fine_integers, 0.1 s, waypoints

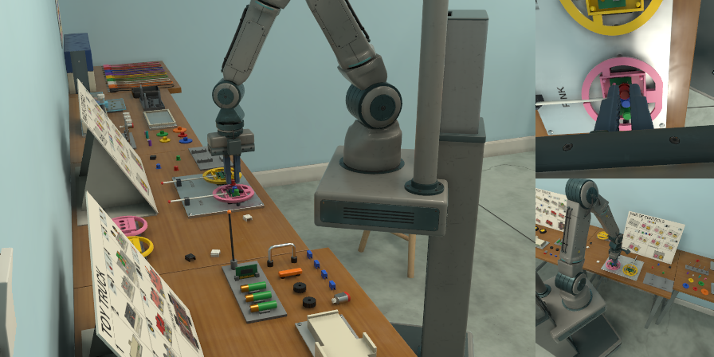R 401 107 55, 0 0 -100, -86 -51 -1, 10. Base. Camera -95 1601 674, 24 -90 -37, -97 -25 -3
40132,10715,5545,-27255,15520,-23,1039,0,0,0

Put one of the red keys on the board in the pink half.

40107,10764,5192,-27284,15567,-205,656,39,1,3
